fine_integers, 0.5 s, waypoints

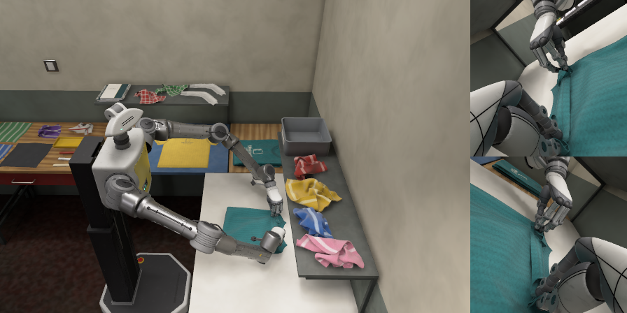R 756 -108 44, 7 17 -98, 39 90 18, 0, tips 17 42 135, 26 54 136, 3 54 136, -11 51 131. L 764 93 45, 8 -17 -98, -39 90 -19, 1, tips 17 -39 135, 27 -55 136, 10 -58 138, -11 -51 132. Base. Camera 568 -1290 1485, -1 80 -61, 100 1 0
75553,-10779,4449,6204,30284,2806,0,1709,4228,13503,2586,5442,13579,284,5397,13564,-1128,5059,13144,76387,9252,4534,-6193,30244,-2811,137,1654,-3888,13503,2704,-5452,13583,1050,-5840,13801,-1120,-5124,13163,0,0,0

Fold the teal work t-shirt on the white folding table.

75600,-10954,4012,5910,30505,2100,0,2108,7722,11805,1994,3483,12696,508,4309,12968,-1125,5116,13165,76445,9361,4033,-5897,30478,-2164,0,2143,-7504,11876,2000,-3474,12609,589,-4249,12982,-1120,-5107,13155,-22,2,0
